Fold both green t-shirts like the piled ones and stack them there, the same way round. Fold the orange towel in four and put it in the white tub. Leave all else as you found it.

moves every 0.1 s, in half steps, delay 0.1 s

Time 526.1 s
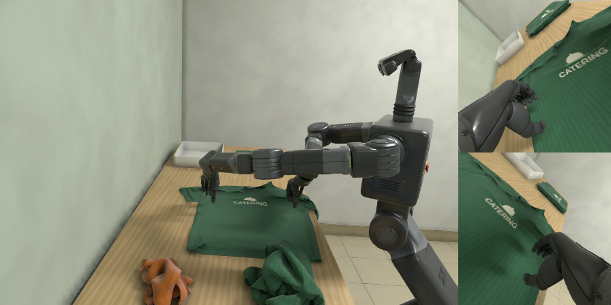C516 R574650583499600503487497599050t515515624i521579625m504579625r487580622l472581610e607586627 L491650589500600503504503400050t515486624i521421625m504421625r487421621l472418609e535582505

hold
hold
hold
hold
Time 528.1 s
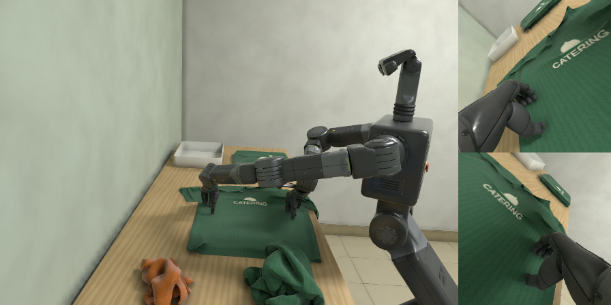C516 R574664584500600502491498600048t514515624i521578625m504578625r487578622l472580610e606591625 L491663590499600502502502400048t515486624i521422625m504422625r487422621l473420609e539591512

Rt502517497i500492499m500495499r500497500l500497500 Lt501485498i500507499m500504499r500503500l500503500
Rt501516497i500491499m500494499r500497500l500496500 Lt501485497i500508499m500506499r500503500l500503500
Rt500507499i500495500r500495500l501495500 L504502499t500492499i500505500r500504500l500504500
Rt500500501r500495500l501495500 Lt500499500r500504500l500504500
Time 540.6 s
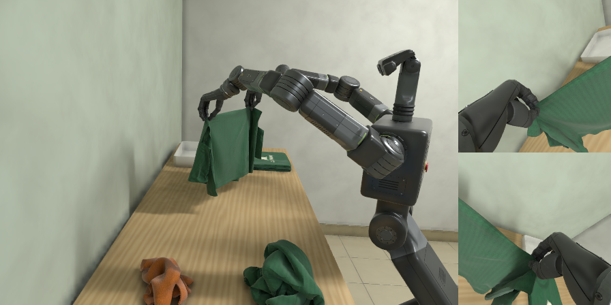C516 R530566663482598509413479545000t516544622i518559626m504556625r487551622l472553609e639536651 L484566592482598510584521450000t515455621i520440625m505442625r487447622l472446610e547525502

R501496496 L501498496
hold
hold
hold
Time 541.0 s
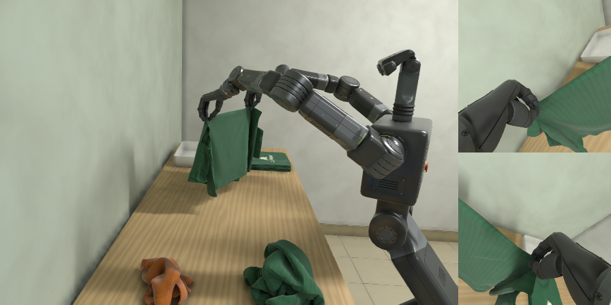C516 R530566663482598509413479545000t516544622i518559626m504556625r487551622l472553609e638536651 L484566591482598510584521450000t515455621i520440625m505442625r487447622l472446610e547525502

hold
B499495507
B497485519
B495473533
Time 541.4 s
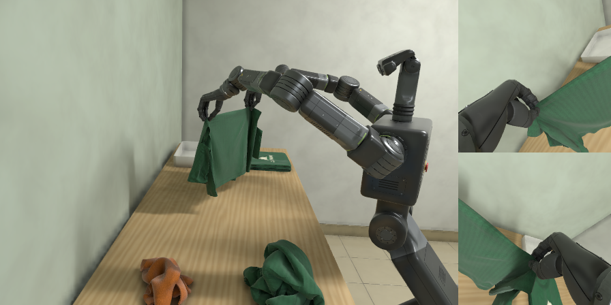C516 R529566662482598509413480545000t516544622i518559626m504556625r487551622l472553609e638536651 L483566591482598510584521450000t515455621i520440625m505442625r487447622l472446610e548525502

L511494506500500500500 B493462545
B491453555
B490446564
B491443569
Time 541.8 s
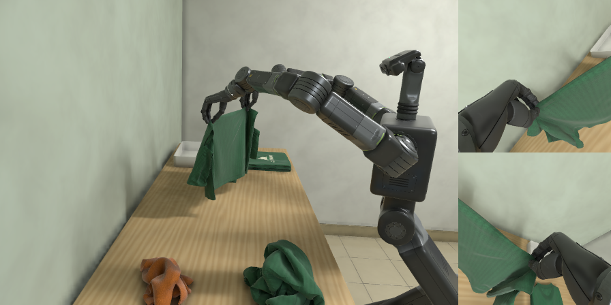C516 R524566657481598507408479533000t517544622i518559626m504556625r487551622l472553609e634536661 L489566580481598508590520462000t515455621i520440625m505442625r487447622l472446610e564525501

B491441571
B491442570
B491445567
B492452559
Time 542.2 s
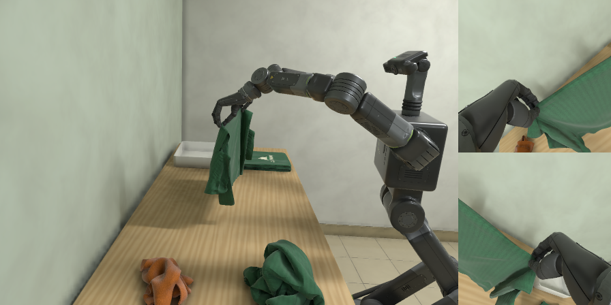C516 R518566648480598502403480513000t517544622i518559626m504556625r487551622l472553609e624536674 L499566565480598504596520482000t515455621i520440625m505442625r487447622l472446610e589526503

Li500522491 B493460548
L501498492r500501500 B494469538
B496480525
Lt503471483 B498491511
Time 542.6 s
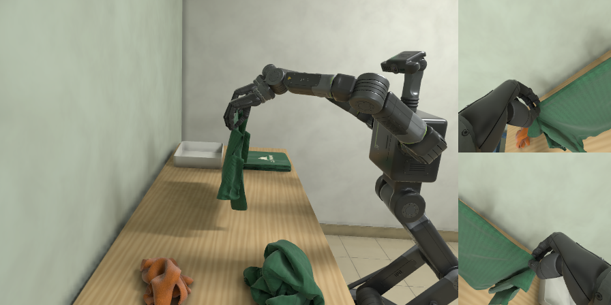C516 R514566642479598499402479498000t517544622i518559626m504556625r487551622l472553609e615536682 L509566557479598500598521497000t517455621i525442625m505441626r487447622l472446610e607526508

Li494520491m500513494
hold
hold
Lt502470483i490517492l500501500
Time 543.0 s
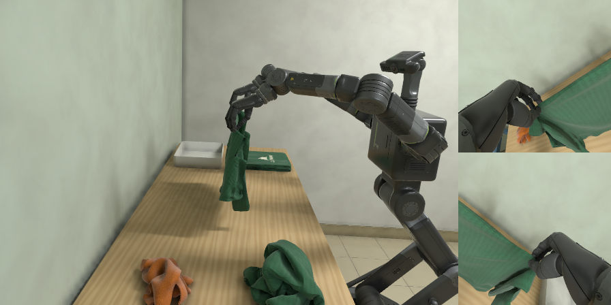C516 R514566639480598499402480496000t517544622i518559626m504555625r487551622l472553609e614536683 L510566554480598500598520499000t518456622i530444625m505440627r487447622l472446610e610526509

Lm500515493r500501500
Lt505476486
Lt507476486i496517492
hold
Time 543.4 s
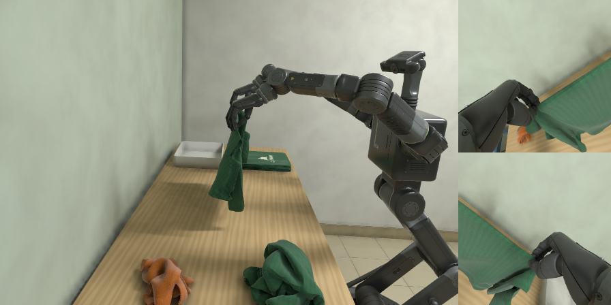C516 R514566640479598499402479496000t517544622i518559626m504555625r487551622l472553609e614536684 L510566555480598500598520499000t512450619i523445624m504440626r487448622l472446610e610525509

hold
hold
hold
hold
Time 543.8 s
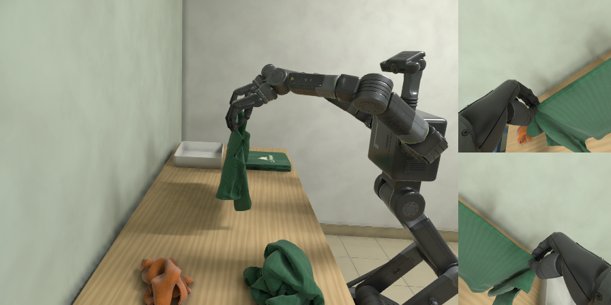C516 R514566640479598499402479496000t517544622i518559626m504555625r487551622l472553609e614536684 L510566555480598500598520499000t511450619i522445625m503440627r487448622l472446610e610525509

hold
hold
hold
hold
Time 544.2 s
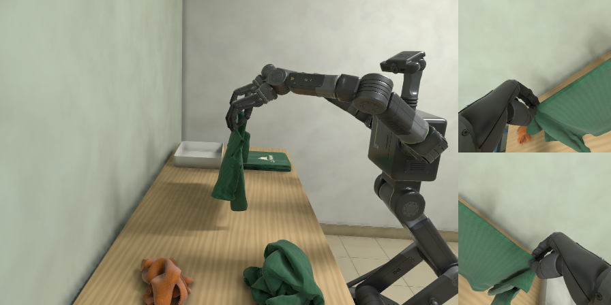C516 R514566640479598499402479496000t517544622i518559626m504555625r487551622l472553609e614536684 L510566555480598500598520499000t511450619i522445625m503440627r487448622l472446610e610525509

hold
hold
hold
hold
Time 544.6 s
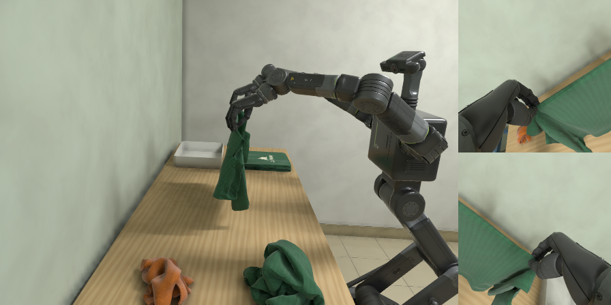C516 R514566640479598499402479496000t517544622i518559626m504555625r487551622l472553609e614536684 L510566555480598500598520499000t511450619i522445625m503440627r487448622l472446610e610525509

hold
hold
hold
hold
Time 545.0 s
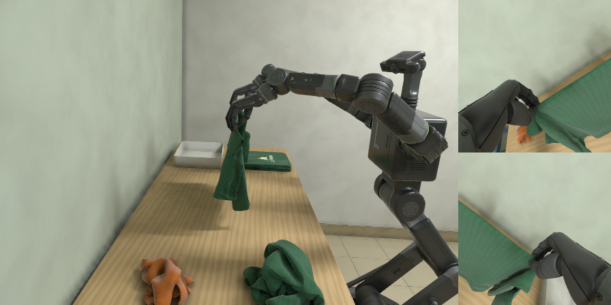C516 R514566640479598499402479496000t517544622i518559626m504555625r487551622l472553609e614536684 L510566555480598500598520499000t511450619i522445625m503440627r487448622l472446610e610525509

hold
hold
hold
hold
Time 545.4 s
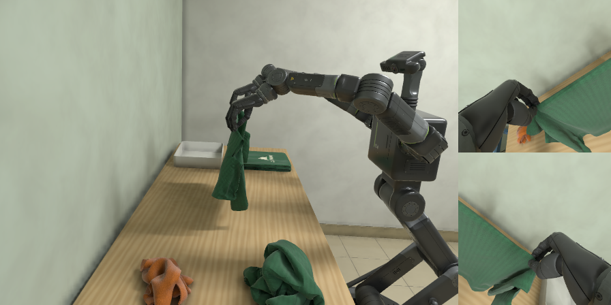C516 R514566640479598499402479496000t517544622i518559626m504555625r487551622l472553609e614536684 L510566555480598500598520499000t511450619i522445625m503440627r487448622l472446610e610525509

hold
hold
hold
hold
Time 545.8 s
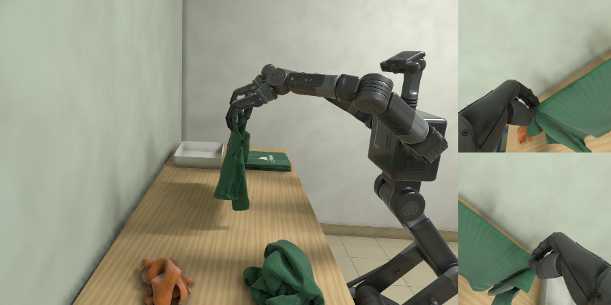C516 R514566640479598499402479496000t517544622i518559626m504555625r487551622l472553609e614536684 L510566555480598500598520499000t511450619i522445625m503440627r487448622l472446610e610525509

hold
hold
hold
hold
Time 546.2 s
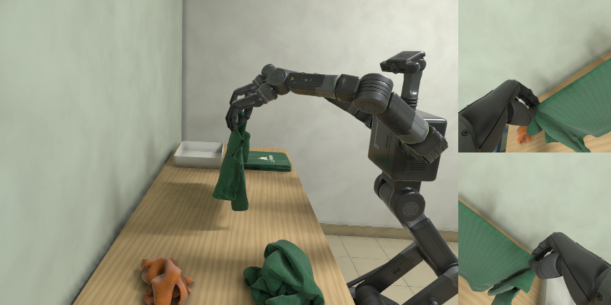C516 R514566640479598499402479496000t517544622i518559626m504555625r487551622l472553609e614536684 L510566555480598500598520499000t511450619i522445625m503440627r487448622l472446610e610525509

hold
hold
hold
hold
hold
